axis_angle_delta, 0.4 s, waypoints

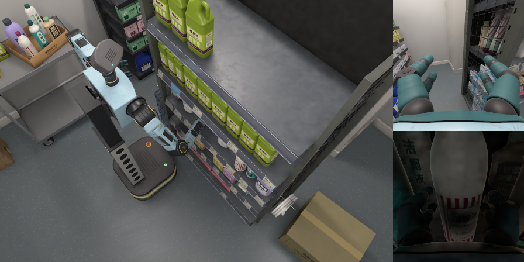R 617 -234 96, 97 25 0, 25 -97 0, 89, tips 19 -53 131, 19 52 131, -19 53 131, -19 -53 131. L 268 365 106, 94 -34 0, -34 -94 0, 89, tips 18 52 131, 19 -52 131, -19 -52 131, -19 52 131. Base. Camera -178 -1009 1655, 28 38 -88, 77 -64 -3

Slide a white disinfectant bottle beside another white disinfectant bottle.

right position: 0.1 0.0 0.0; rotation: 0.05 0.94 -0.34 0.1; gripper: 6.6; thumb: 0.0 1.2 0.0; index: 0.0 -1.1 0.0; middle: 0.0 -1.1 0.0; ring: 0.0 1.1 0.0
left position: 0.0 0.0 0.0; rotation: 0.62 -0.77 -0.15 0.1; gripper: 8.8; thumb: 0.0 0.0 0.0; index: 0.0 0.0 0.0; middle: 0.0 0.0 0.0; ring: 0.0 0.0 0.0
